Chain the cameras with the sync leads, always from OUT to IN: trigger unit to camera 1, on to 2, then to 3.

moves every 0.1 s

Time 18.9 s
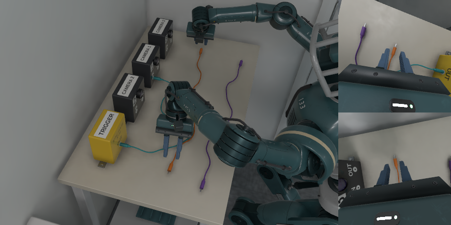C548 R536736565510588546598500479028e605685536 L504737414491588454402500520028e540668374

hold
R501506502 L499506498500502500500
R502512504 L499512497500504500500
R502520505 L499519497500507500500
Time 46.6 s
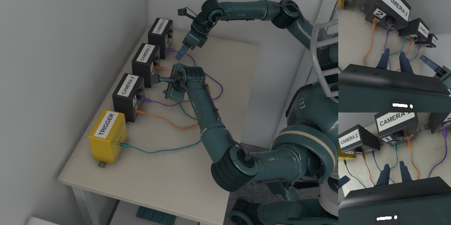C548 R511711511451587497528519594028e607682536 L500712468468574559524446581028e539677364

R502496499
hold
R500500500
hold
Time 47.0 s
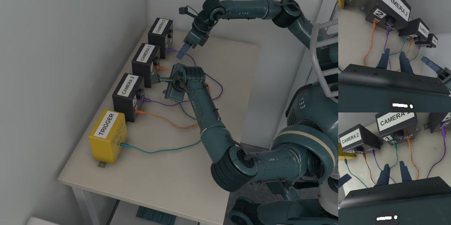C548 R511710510451587497528519594028e607681536 L499712468468574559524446581028e539677364

hold
hold
hold
hold
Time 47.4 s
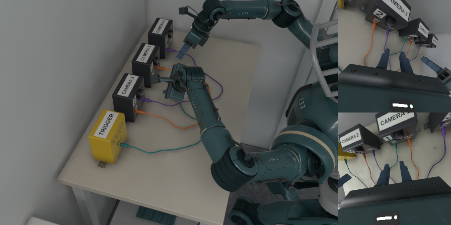C548 R511710510451587497528519594028e607681536 L499712468468574559524446581028e539677364

hold
hold
hold
hold
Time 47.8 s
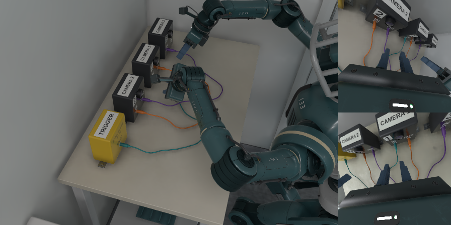C548 R511710510451587497528519594028e607681536 L499712468468574559524446581028e539677364

done
